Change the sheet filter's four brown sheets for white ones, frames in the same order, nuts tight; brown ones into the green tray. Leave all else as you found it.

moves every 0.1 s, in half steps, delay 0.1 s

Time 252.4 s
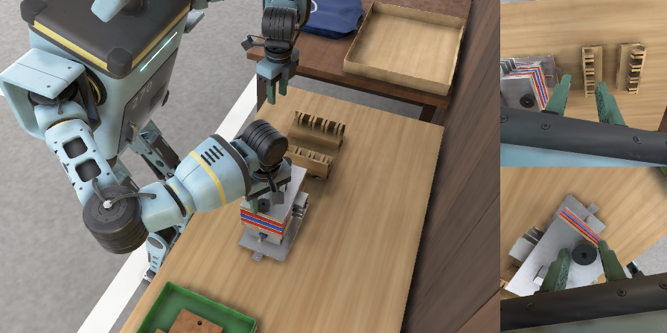C549 R503704395500600500426500433041e438655353 L512685467500600500565500576036e523633543

R500500500500386500500e500492500
R500500500500386500500
R500500500502388500500
R500502500502388500500
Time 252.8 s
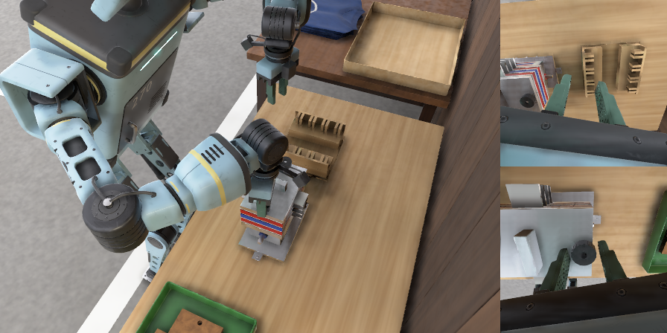C549 R503704395500600500512500401041e438654353 L512685467500600500565500576036e523633543

R500500500502388500500
R500498500500386500500
R500500500500386500500e502492500
R500500500502388500500
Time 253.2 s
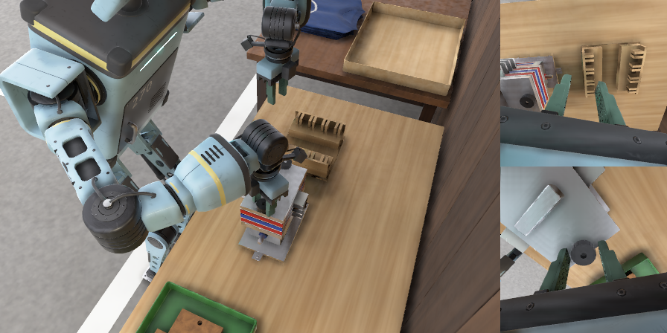C549 R503704395500600500577500436041e438653353 L512685467500600500565500576036e523633543

R500500500502388502500
R500500500500388500500
R500500500500386500500
R500500500502386500500
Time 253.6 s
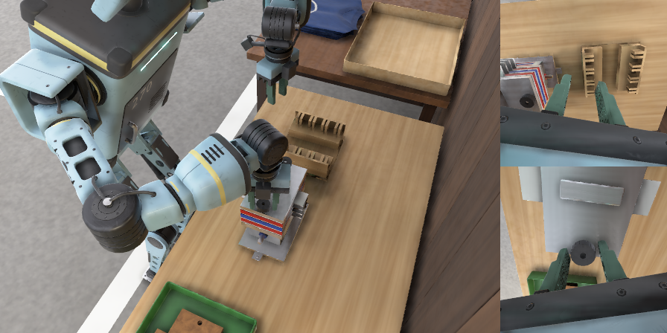C549 R503704395501600500599500515041e437653353 L512685467500600500565500576036e523633543

R500500500502388502500
R500500500500388502500e500492500
R500500500500386500500
R500500500502386500500
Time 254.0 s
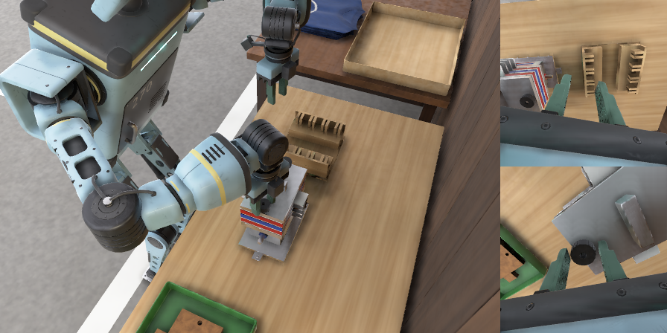C549 R503704395500600500544500590041e438653353 L512684467500600500565500576036e523633543

R500500500502388500500
R500498500502388500500
R500500500500390500483
R500500500500454500500
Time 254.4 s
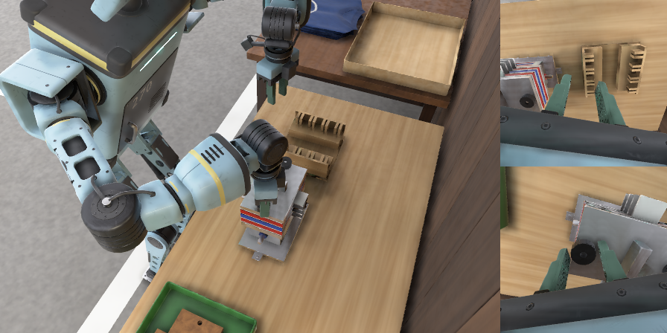C549 R503704395501600500473500596033e437653353 L512685467500600500565500576036e523633543

R500500500500546500500e502494500
R500500500498600500500
R500500500498612500500
R500500500498612500491
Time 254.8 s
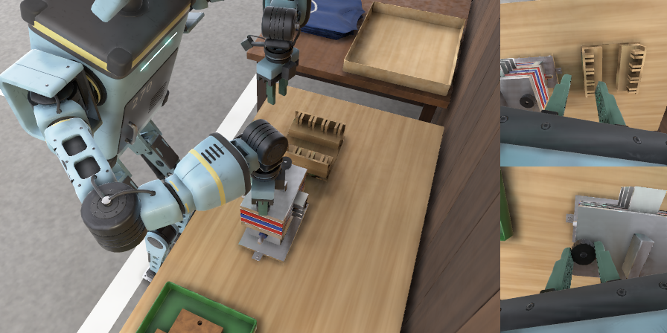C549 R503704395500600500537500593031e437653353 L512685467500600500565500576036e523633543

R500500500498614500500
R500500500498614500500e502496500
R500500500498612500500
R500500500498612500500
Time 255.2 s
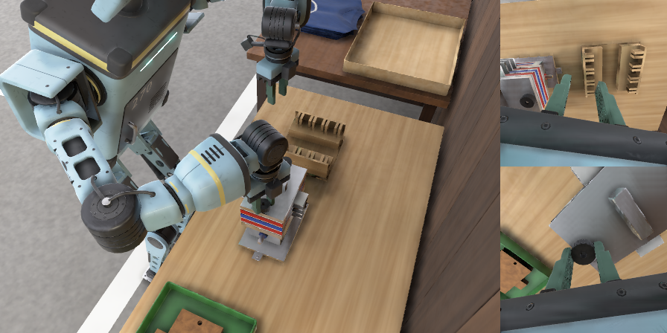C549 R503704395500600500590499543031e437653353 L512685467500600500565500576036e523634543

R500500500498614500500
R502500502498614500500
R502500502498614500500
R502500500498612500500e504496503
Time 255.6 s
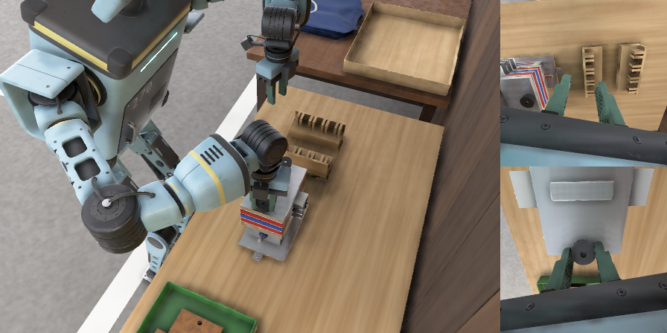C549 R503704395500600500587500450031e437654353 L512684467500600500565500576036e523633543

R502500500498612500500
R502500500498614500500
R502500500498614498500
R502500500498614498500
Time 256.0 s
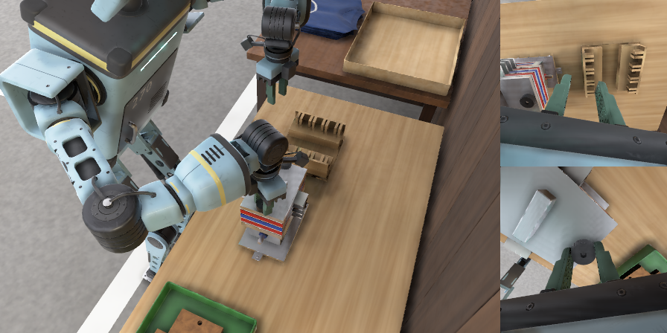C549 R503704395500600500530500405031e438654353 L512685467500600500565500576036e523633543

R502500500498614498500e500498500
R502500500498612500500
R502500500496612499500
R502500500496614499500
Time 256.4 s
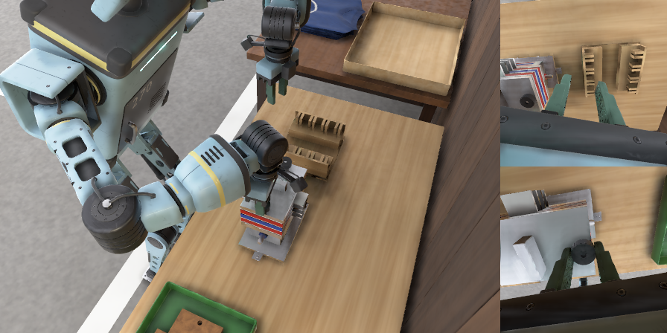C549 R503704395500600501448501415031e437654353 L512684467500600500565500576036e523633543

R502500498496614499500
R502500498498612500500e502498500
R502500498498612500500
R502500498498614500500
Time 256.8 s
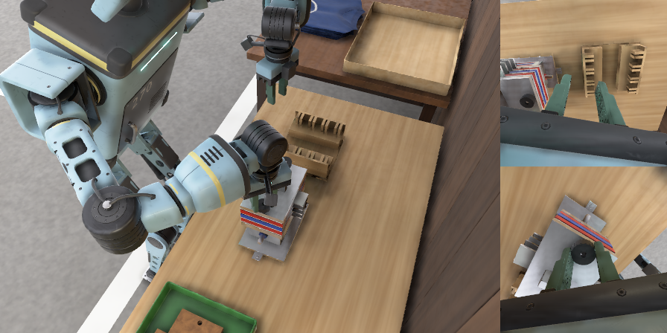C549 R503704395500600501402501483031e437655353 L512685467500600500565500576036e523634543

R502500498498614502500
R500500498498614502500
R500500498498592500500
R500500498498546500500
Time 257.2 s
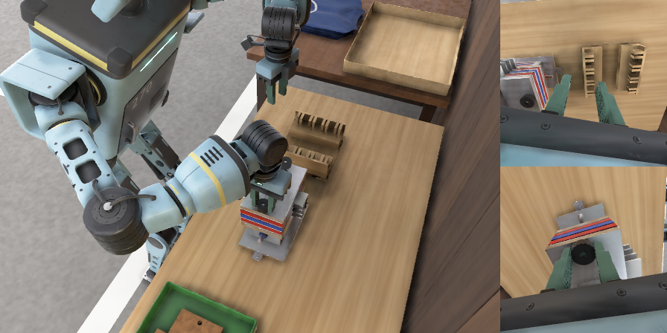C549 R503704395500600501421500561031e437656353 L512685467500600500565500576036e523633543

Re502492500
R500500500498502500500
hold
hold
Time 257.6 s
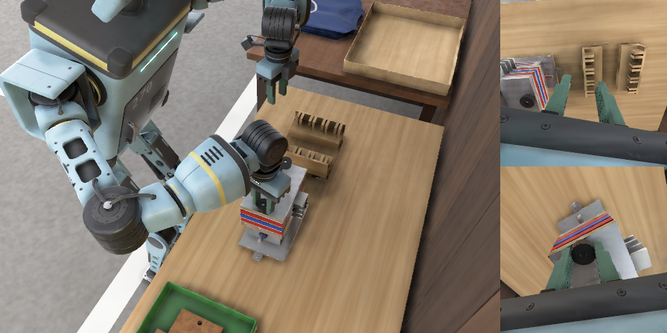C549 R503704395500600500422500563031e438655353 L512685467500600500565500576036e523633543

R500498500500452500510
R500498498500404500500
R500498498500388500500
R500500500500388502500
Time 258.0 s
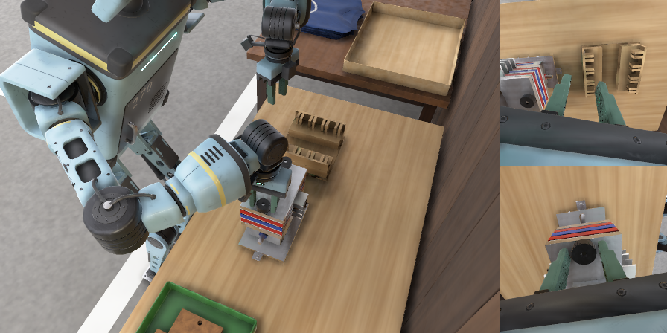C549 R503704395500600500401500512041e437655353 L512685467500600500565500576036e523633543

R500500500500388502500
R500500500502388500500e500492500
R500500500502388500500
R500500500502386500500
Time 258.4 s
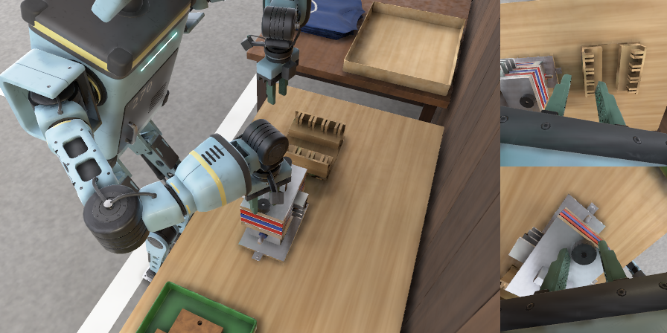C549 R503704395500600500433500426041e438654353 L512684467500600500565500576036e523633543

R500502500502386500500
R500500500500388500500
R500500500500388500500
R500500500502386500500e500492500
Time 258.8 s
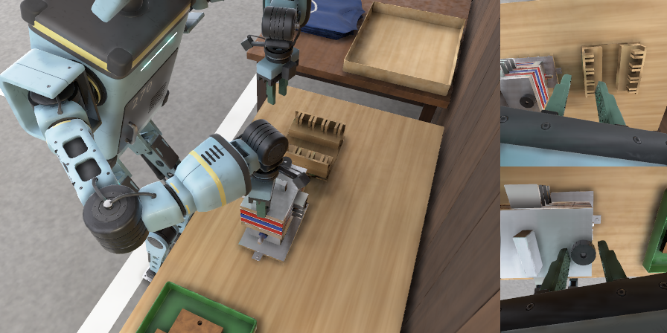C549 R503704395500600500501500400041e438654353 L512685467500600500565500576036e523633543

R500500500502386500500
R500498500502388500500
R500500500500388500500
R500500500500388500500
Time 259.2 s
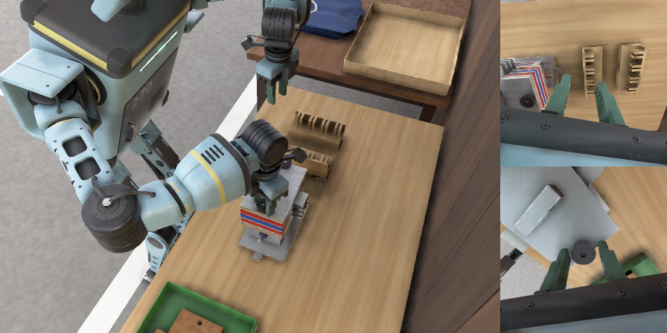C549 R503704395500600500576500435041e437654353 L512685467500600500565500576036e523633543

R500500500502388502500
R500500500502388502500
R502500500502386500500e500494500
R500500500502386500500
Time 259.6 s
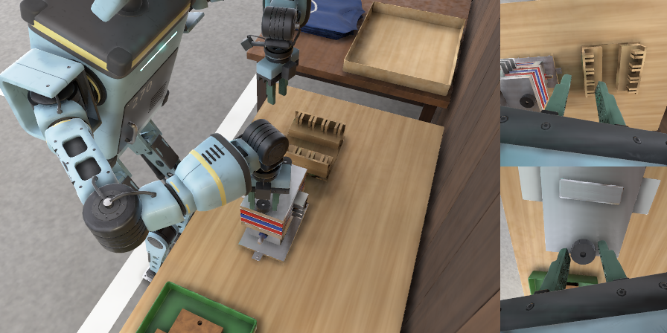C549 R503704395500600500599500514041e438653353 L512685467500600500565500576036e523633543

R500500500500388500500
R500500502500402500471
R500500500500480500500
R500500500500566500500
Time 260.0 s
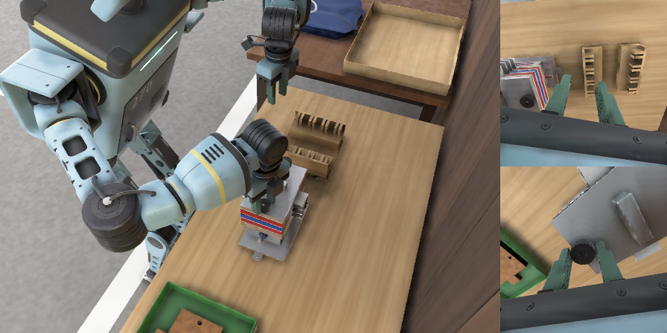C549 R503704395500600500576500565029e438653353 L512685467500600500565500576036e523633543

R500500500500606500500e500496500
R500500500500614500500
R502500500498614500500
R502500500498614500500
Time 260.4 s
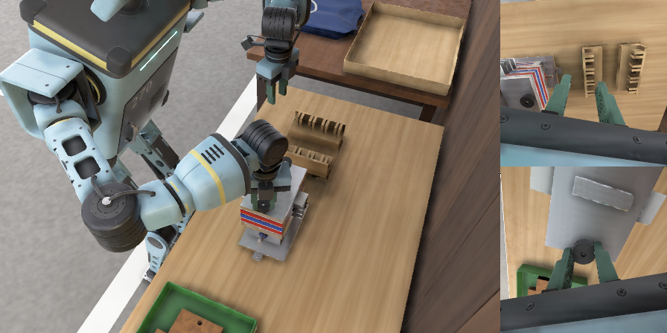C549 R503704395500600500599500488029e437653353 L512685467500600500565500576036e523633543

R502500500498614500500
R502500500498612500500
R502500500498612500500e502496500
R502500500496614499500
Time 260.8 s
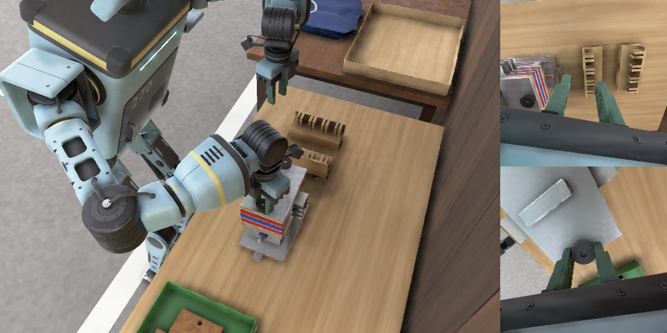C549 R503704395500600501556501417029e437654353 L512685467500600500565500576036e523633543

R502500500496614499500
R502500500496612499500
R502500500496612499500
R502500500496614499500
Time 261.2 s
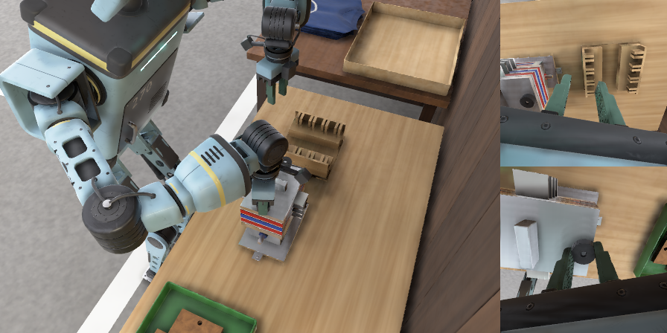C549 R503704395500600501475501403029e437655353 L512684467500600500565500576036e523633543

R502500500496614499500e502496500
R502500500496612499500
R502500500496614499500
R502500500498612500500
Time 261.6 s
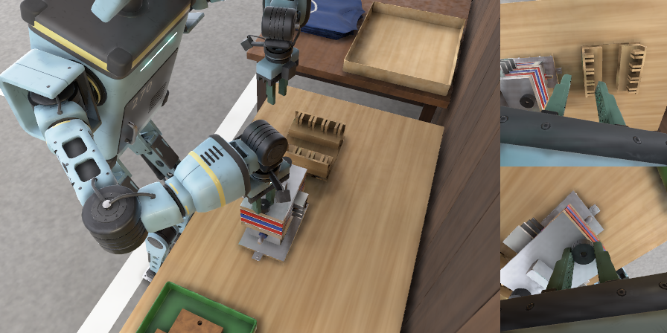C549 R503704395500600500412501453029e437655353 L512685467500600500565500576036e523633543

R500500500500486500500
hold
hold
hold
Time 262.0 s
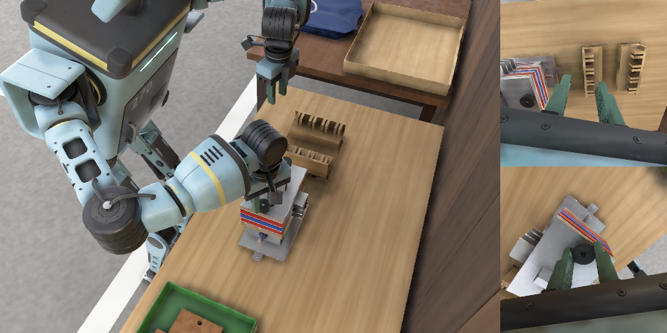C549 R503704395501600500413501450029e437655353 L512685467500600500565500576036e523633543

hold
R500500500500494500517
hold
hold
hold
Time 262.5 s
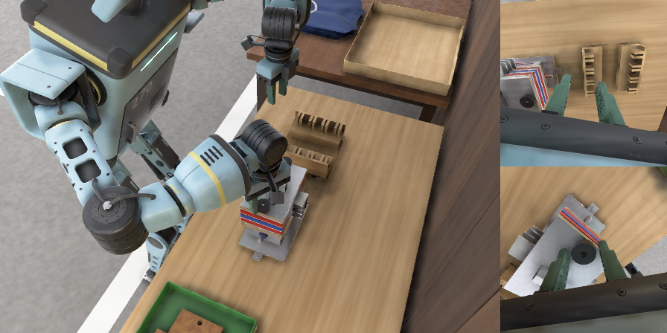C549 R503704395501600500415501448046e437655353 L512685467500600500565500576036e523633543

hold
hold
R500496500
R500474500
R498444500500500500503
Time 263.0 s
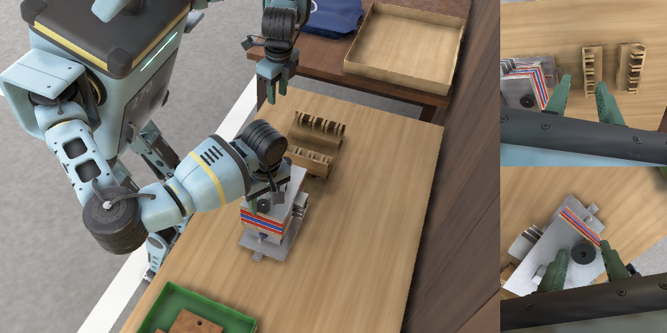C549 R503703395500600500415500448046e437654353 L512685467500600500565500576036e523633543

R484426487
R466424468500500500507
R445440450
R432460437502500500511e426480464
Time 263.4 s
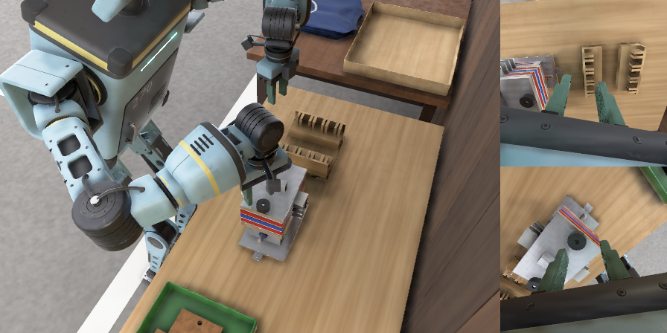C549 R496687389501600500415501448052e431648349 L512685467500600500565500576036e523633543

R425470431e412484463
R424472433500500502503
R435474441
R451482453
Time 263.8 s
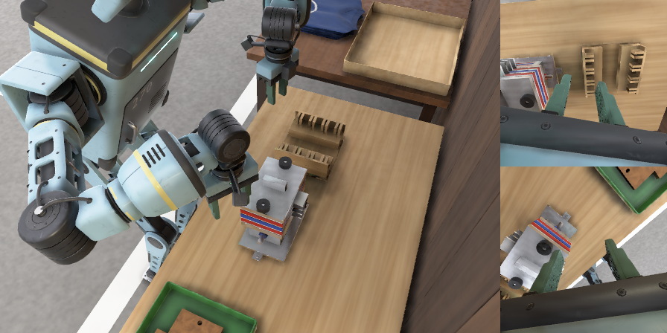C549 R482681376501600500415501448060e412645342 L512685467500600500565500576036e523633543

R471490473
hold
R500500500
hold
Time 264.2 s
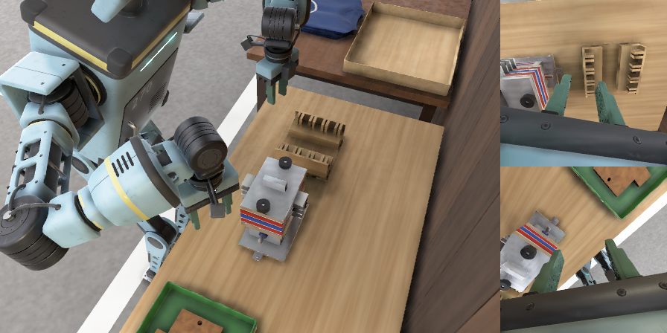C549 R477679371500600500415501447060e408645341 L512685467500600500565500576036e523633543

L501502496500500500503
L502508472
L506518440500500500503
L510526412
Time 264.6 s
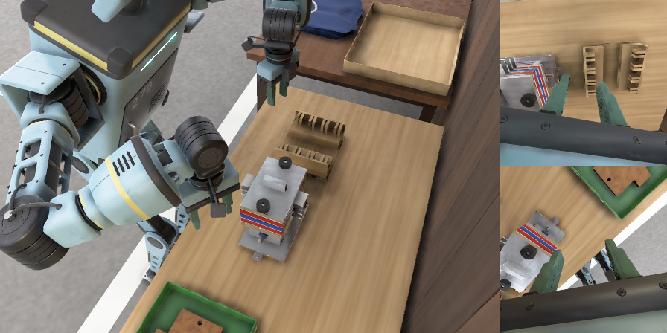C549 R477679371500600500415500448060e408645341 L513686461500600500565500576041e523634537

L511532398500500500503
L510532392e485516399
L510532394e477514397
L510528406e474514411
